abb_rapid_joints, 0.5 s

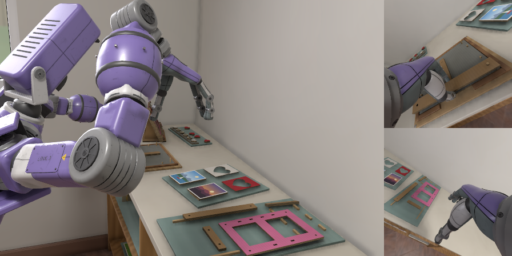R joints 140 59 -52 110 90 -115 48, 424 -258 447, 0 0 -100, 100 0 0, 96, tips 15 -12 123, 21 106 124, 4 106 125, -13 107 122. L joints 76 81 -59 62 108 -42 -30, 491 611 38, 0 1 -100, -100 -1 0, 18, tips 15 -22 125, 16 -67 125, 6 -43 72, -10 -40 64. Torso joints 383. Base. Camera 157 -1030 661, 34 89 -29, 94 -35 4
T_ROB_R: MoveAbsJ [140.3,58.6,-51.7,109.8,89.7,-115.3,48.1], vmax, fine, tool0;
T_ROB_R: g_MoveTo 96.0;
T_ROB_R: Set_thumb [14.9,-12.0,123.1];
T_ROB_R: Set_index [21.1,105.6,124.2];
T_ROB_R: Set_middle [3.9,106.3,125.3];
T_ROB_R: Set_ring [-12.5,106.7,121.6];
T_ROB_L: MoveAbsJ [75.6,80.9,-59.1,61.8,108.4,-41.9,-30.3], vmax, fine, tool0;
T_ROB_L: g_MoveTo 18.1;
T_ROB_L: Set_thumb [15.3,-22.0,124.5];
T_ROB_L: Set_index [15.5,-66.6,124.6];
T_ROB_L: Set_middle [6.3,-43.5,72.1];
T_ROB_L: Set_ring [-10.1,-39.9,64.4];
Set_torso [383.1];
Set_base [0.0,0.0,0.0];

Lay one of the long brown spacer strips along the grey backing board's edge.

T_ROB_R: MoveAbsJ [140.3,58.4,-51.8,109.7,89.6,-115.4,48.2], vmax, fine, tool0;
T_ROB_L: MoveAbsJ [75.6,80.2,-59.4,61.1,108.2,-42.3,-30.6], vmax, fine, tool0;
T_ROB_L: g_MoveTo 20.0;
T_ROB_L: Set_thumb [15.3,-21.0,124.6];
T_ROB_L: Set_index [15.5,-68.7,124.7];
T_ROB_L: Set_middle [6.2,-43.5,72.0];
T_ROB_L: Set_ring [-10.1,-39.9,64.9];
